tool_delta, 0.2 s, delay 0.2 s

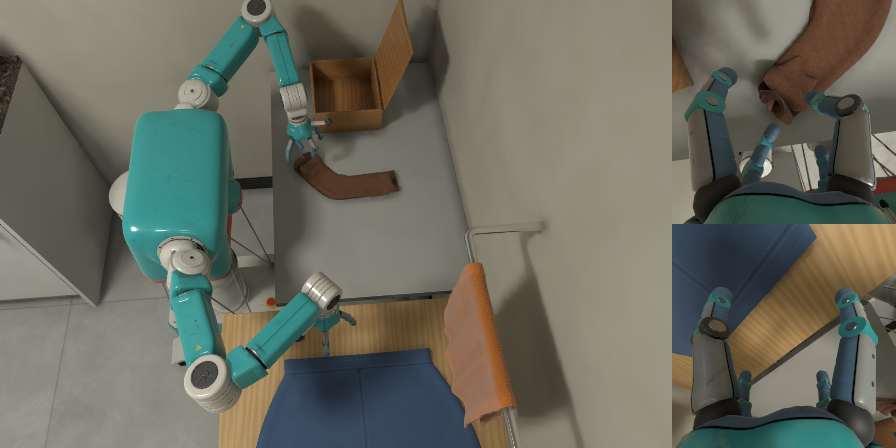R -38 1285 444, 0 100 0, -8 0 100, 126, tips 0 -73 123, 72 0 123, 0 72 123, -72 0 123. L -108 1345 1048, 10 99 -10, 70 -14 -70, 41, tips 0 38 123, 68 0 123, 0 -16 123, -68 0 123. Camera 1429, -1 87 50, 100 1 0

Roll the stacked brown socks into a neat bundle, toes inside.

R500500500 L501472551502500500499t500500500i500500500m500500500r500500500
